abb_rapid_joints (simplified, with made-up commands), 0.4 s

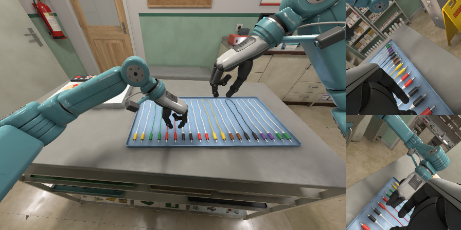R joints 98 36 -45 95 108 -99 -26, 488 -143 208, 0 0 -100, 0 100 0, 10, tips 15 28 125, 15 64 125, 6 44 74. L joints 92 24 -67 99 93 -74 -17, 483 -9 73, -1 0 -100, -1 100 0, 7, tips 15 -31 125, 15 -63 125, 6 -44 74. Torso joints 190. Base. Head 0 43. Camera 203 0 388, 73 0 -68, 0 -100 0
T_ROB_R: MoveAbsJ [97.8,36.5,-45.4,94.7,107.9,-99.1,-25.6], v10, fine, tool0;
T_ROB_R: g_MoveTo 10.4;
T_ROB_R: Set_thumb [15.1,28.5,124.9];
T_ROB_R: Set_index [15.2,64.1,125.5];
T_ROB_R: Set_middle [6.3,43.6,74.4];
T_ROB_L: MoveAbsJ [91.8,23.6,-66.7,98.9,92.7,-74.1,-17.0], v10, fine, tool0;
T_ROB_L: g_MoveTo 7.3;
T_ROB_L: Set_thumb [15.3,-30.8,124.6];
T_ROB_L: Set_index [15.2,-62.7,125.4];
T_ROB_L: Set_middle [6.3,-43.6,74.3];
Set_torso [190.4];
Set_base [0.0,0.0,0.0];
Set_head [0.0,43.0];

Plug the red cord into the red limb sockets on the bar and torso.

T_ROB_R: g_MoveTo 10.5;
T_ROB_R: Set_thumb [15.3,28.5,124.9];
T_ROB_R: Set_index [15.0,64.6,125.6];
T_ROB_R: Set_middle [6.3,43.5,75.0];
T_ROB_L: MoveAbsJ [90.9,23.9,-67.1,99.7,91.9,-73.5,-16.9], v20, fine, tool0;
T_ROB_L: g_MoveTo 7.7;
T_ROB_L: Set_thumb [15.5,-30.5,124.0];
T_ROB_L: Set_index [15.2,-62.8,124.9];
T_ROB_L: Set_middle [6.2,-43.6,74.2];
Set_base [0.0,-0.1,0.0];
Set_head [0.2,42.9];
